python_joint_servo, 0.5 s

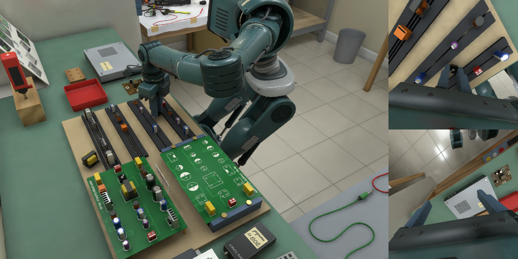R joints 116 55 -97 112 -71 97 -122, 401 -229 218, 0 0 -100, 0 100 0, 110. L joints 98 59 -109 124 -94 77 29, 371 229 39, 1 0 -100, -58 -82 0, 18. Torso joints 343. Base. Camera 371 1035 656, -12 -74 -66, -99 15 0
right.servo_j([2.026, 0.953, -1.699, 1.958, -1.235, 1.698, -2.132])
right.gripper.move(0.110)
left.servo_j([1.707, 1.024, -1.909, 2.157, -1.642, 1.344, 0.514])
left.gripper.move(0.018)
torso.move(0.343)
base.move(0.000, 0.000, 0.000)

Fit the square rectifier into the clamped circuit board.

right.servo_j([2.027, 0.953, -1.698, 1.959, -1.234, 1.698, -2.130])
left.servo_j([1.813, 1.290, -1.847, 2.238, -1.548, 1.492, 0.224])
left.gripper.move(0.000)
